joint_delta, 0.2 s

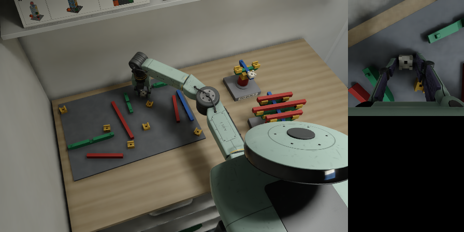R joints 5 97 -98 46 -86 86 64, 911 197 31, 11 -4 -99, -40 -92 0, 46. Torso joints 612. Base. Camera -95 398 1250, 54 -20 -81, -33 -94 1

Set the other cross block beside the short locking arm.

R500500500500500500500460
